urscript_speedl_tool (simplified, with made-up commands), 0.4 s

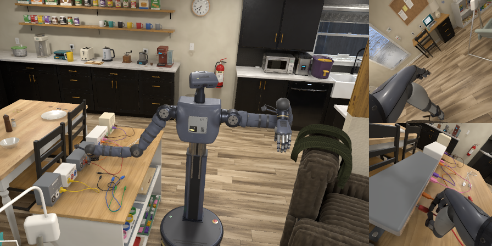R -654 1165 1772, -26 96 4, 12 0 99, 0, tips 17 37 106, 19 53 109, 7 44 67, -10 41 60, -21 40 54. L 531 726 1343, 0 100 0, 11 0 99, 96, tips 15 12 123, 21 -106 124, 4 -106 125, -13 -107 122, -28 -104 102. Base. Camera 1198, 2 42 91, 100 -4 0

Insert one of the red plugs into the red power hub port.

right: speedl(in_tool([0.009, -0.002, 0.003, 0.00, 0.00, 0.00]), a=5)
right: rq_move(255)
right: set_thumb([0.001, 0.005, -0.002])
right: set_index([0.001, -0.004, -0.003])
right: set_middle([0.000, 0.000, 0.000])
right: set_ring([0.000, 0.000, 0.000])
right: set_little([0.000, 0.000, 0.000])
left: speedl(in_tool([0.000, 0.000, 0.000, 0.00, 0.00, 0.00]), a=5)
left: rq_move(0)
left: set_thumb([0.000, 0.000, 0.000])
left: set_index([0.000, 0.000, 0.000])
left: set_middle([0.000, 0.000, 0.000])
left: set_ring([0.000, 0.000, 0.000])
left: set_little([0.000, 0.000, 0.000])
set_base([0.000, 0.000, 0.000])
